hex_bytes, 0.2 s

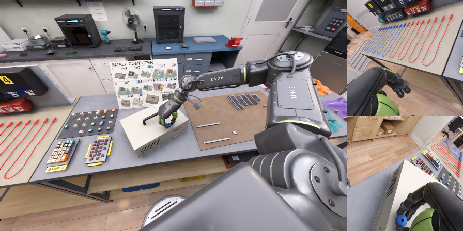R -24 459 353, 0 100 -1, -91 0 -42, 13, tips 14 30 124, 24 58 126, 6 58 125, -10 43 56, -22 42 51. L -565 354 -12, 0 100 0, 89 0 -46, 39, tips 15 -20 124, 23 -74 126, 6 -74 125, -10 -40 66, -21 -39 60. Base. Head -28 48. Camera 572, 0 74 67, 100 0 0

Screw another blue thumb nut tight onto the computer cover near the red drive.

80180880580A7FB7E5FFA7EE78B82180A84281B80583181C800800800800800800800800800800800800966800800800800800800800800800800800800800800800800800800800800
